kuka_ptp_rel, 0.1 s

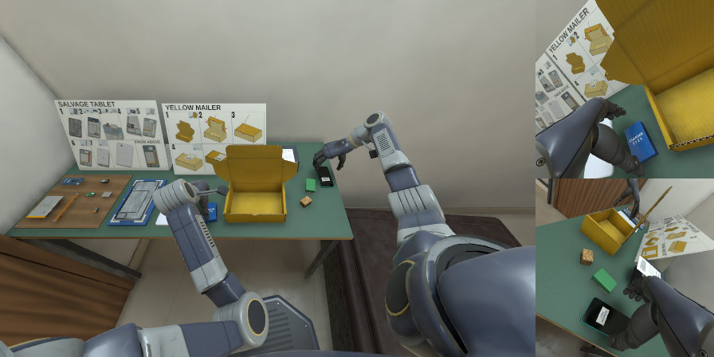R joints 43 66 -47 39 80 -93 -93, 577 -361 71, 5 0 -100, 20 98 1, 78, tips 15 1 125, 21 93 126, 4 93 125, -12 94 122, -27 95 107. L joints -67 37 73 110 -27 -80 -20, 489 134 75, 1 0 -100, -100 -1 -1, 93, tips 15 8 124, 21 -97 127, 4 -102 125, -12 -103 122, -28 -102 104. Torso joints 559. Base. Camera 110 -16 616, 64 -12 -76, -18 -98 0

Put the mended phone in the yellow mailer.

R: PTP_REL {A1 -0.11, A2 0.10, A3 0.03, A4 -0.36, A5 0.00, A6 0.04, A7 -0.21}
R: GRIP(78.0)
L: GRIP(93.0)
